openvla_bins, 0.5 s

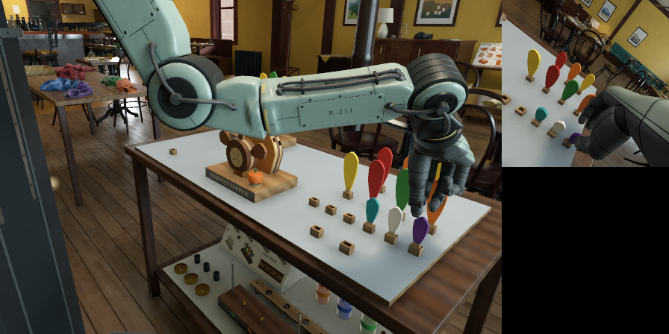R 322 69 637, -2 92 38, 76 -24 61, 24, tips 19 35 148, 31 77 150, 8 78 149, -13 48 79. Base. Camera 420, 1 -93 -38

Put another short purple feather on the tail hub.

130 154 135 128 128 128 53 128 128 128 128 128 128 128 128 128 128 128 128 128 128 128
